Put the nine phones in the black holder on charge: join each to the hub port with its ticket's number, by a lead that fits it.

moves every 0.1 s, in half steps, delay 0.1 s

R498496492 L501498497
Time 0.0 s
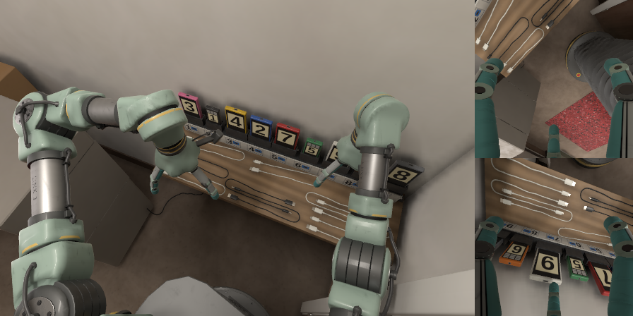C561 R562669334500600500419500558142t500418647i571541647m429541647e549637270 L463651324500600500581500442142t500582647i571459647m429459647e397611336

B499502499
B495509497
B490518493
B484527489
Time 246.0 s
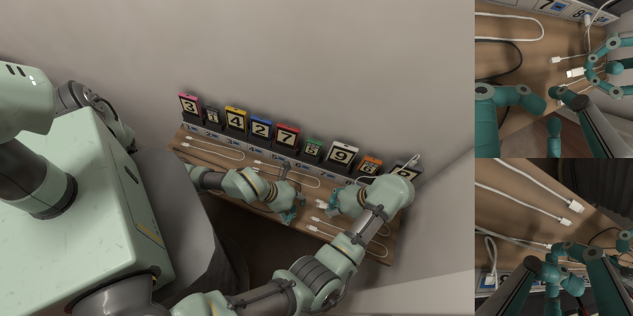C561 R561710322466593515415463537011t500528600i506501641m493500640e531660263 L539710326568573504573432504010t500500646i516490608m483490608e438694346

hold
hold
hold
hold
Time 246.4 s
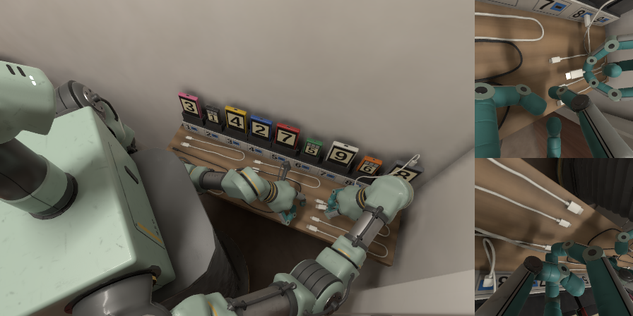C561 R561710322466593515415462537011t500528600i506501641m493500640e531660263 L539710326568573504573432504010t500500646i516490608m483490608e438694346

L497496499499498498500
L497494499499496498500
L499492498496492497500e507498505
L504488498496488495500e514494511
L506484499495482494500e519492517
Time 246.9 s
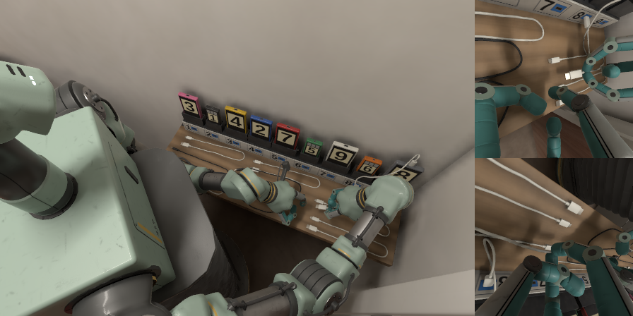C561 R561710322466593515415462537011t500528600i506501641m493500640e531660263 L539709326569572506572431508010t500500646i516490608m483490608e438693346

L511480499493478490500e523490520
L510478497489472487500e527488523
L512474497488468484500e527488525
L513468498486464480500e531486527
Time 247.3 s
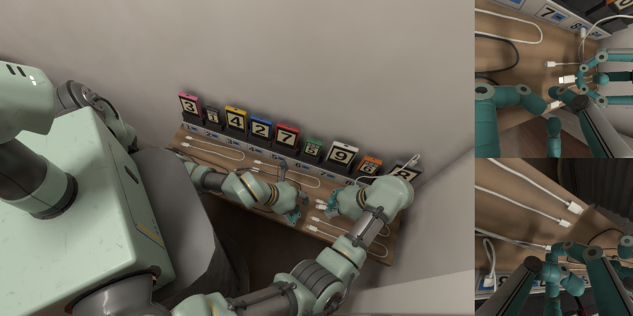C561 R561710322466593515415462537011t500528600i506501641m493500640e531660263 L541706326572568512565427521010t500500646i516490608m483490608e441692349

L513466498484464477500e534484528
L513462498481462474500e535480532
L513462498478462468500e535480532
L511460499476462465500e534478533
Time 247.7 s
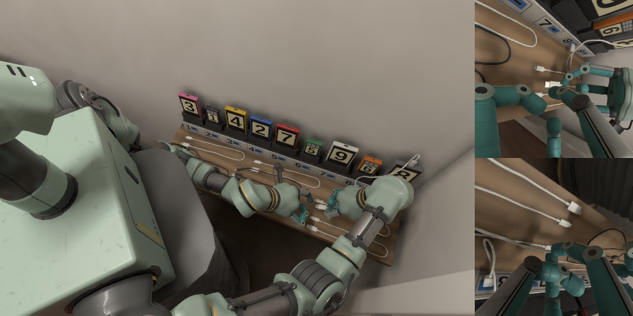C561 R561710322466593515415462537011t500528600i506501641m493500640e531660263 L544700326577560522548422540010t500500646i516490608m483490608e446689354

L508460498475466463500e534478533
L506458499475468461500e534476533
L506460499474472459500e532476534
L504462498474476459500e528476531
